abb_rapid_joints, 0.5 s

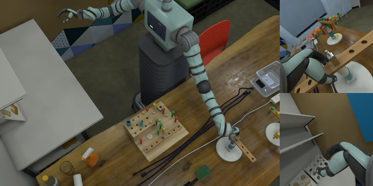R joints 24 44 0 120 134 99 -88, 525 -427 580, 97 -4 -23, -1 -99 15, 42, tips 13 12 104, 18 67 105, 3 67 105. L joints 5 42 67 48 8 -110 146, 43 783 188, 2 19 -98, 100 -4 1, 45, tips 13 -10 104, 18 -68 105, 3 -68 106. Torso joints 426. Base. Camera 849 931 1809, -28 -41 -87, -80 60 -3
T_ROB_R: MoveAbsJ [24.0,44.1,-0.2,120.3,134.5,98.8,-87.8], vmax, fine, tool0;
T_ROB_R: g_MoveTo 42.1;
T_ROB_R: Set_thumb [12.8,12.1,104.3];
T_ROB_R: Set_index [17.5,66.5,105.1];
T_ROB_R: Set_middle [3.5,67.2,104.8];
T_ROB_L: MoveAbsJ [5.4,41.7,67.0,48.4,8.2,-110.2,145.8], vmax, fine, tool0;
T_ROB_L: g_MoveTo 45.1;
T_ROB_L: Set_thumb [12.7,-10.5,104.3];
T_ROB_L: Set_index [17.9,-68.2,105.2];
T_ROB_L: Set_middle [3.1,-68.2,105.6];
Set_torso [425.7];
Set_base [0.0,0.0,0.0];

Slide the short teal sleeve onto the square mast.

T_ROB_R: MoveAbsJ [23.9,44.1,-0.2,120.2,134.5,98.7,-87.7], vmax, fine, tool0;
T_ROB_R: g_MoveTo 42.4;
T_ROB_R: Set_index [17.5,66.3,105.0];
T_ROB_R: Set_middle [3.4,67.0,104.7];
T_ROB_L: MoveAbsJ [5.8,29.5,67.3,77.3,12.4,-126.2,138.6], vmax, fine, tool0;
T_ROB_L: g_MoveTo 45.6;
T_ROB_L: Set_thumb [12.8,-10.2,104.3];
T_ROB_L: Set_index [17.9,-68.0,105.2];
T_ROB_L: Set_middle [3.1,-67.6,105.6];
Set_base [0.0,0.1,0.0];
